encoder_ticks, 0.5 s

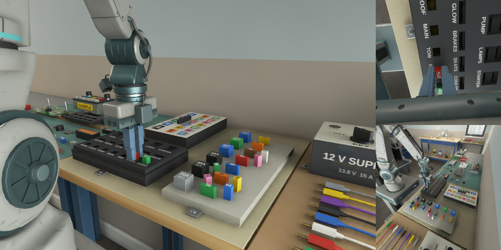R joints -26 6 -7 138 1 35 108, 357 103 52, 0 0 -100, 100 0 0, 11. Torso joints 475. Base. Camera -12 -294 275, 79 54 -29, 57 -82 0
1758,2121,1973,3619,2059,2451,3276,11,475,0,0,2048

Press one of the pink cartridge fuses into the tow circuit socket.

1756,2094,1973,3608,2054,2488,3282,21,475,0,0,2048
